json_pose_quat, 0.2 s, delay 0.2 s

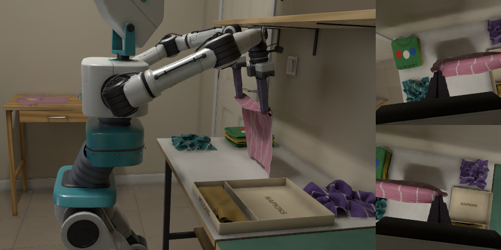R 563 -69 267, 21 -1 -98, -1 -100 1, 2. L 562 180 276, 20 0 -98, -3 -100 -1, 2. Base. Camera -31 -1318 513, 24 94 -23, 97 -23 5
{"right": {"position": [0.563, -0.069, 0.267], "rotation": [0.004, 0.995, -0.003, 0.104], "gripper": 0.002}, "left": {"position": [0.562, 0.180, 0.276], "rotation": [0.001, -0.995, 0.016, -0.099], "gripper": 0.002}, "base": [0.000, 0.000, 0.000]}

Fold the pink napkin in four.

{"right": {"position": [0.563, -0.073, 0.259], "rotation": [0.002, 0.995, -0.003, 0.100], "gripper": 0.000}, "left": {"position": [0.561, 0.178, 0.275], "rotation": [-0.003, -0.995, 0.014, -0.098], "gripper": 0.000}, "base": [0.002, 0.000, -0.003]}
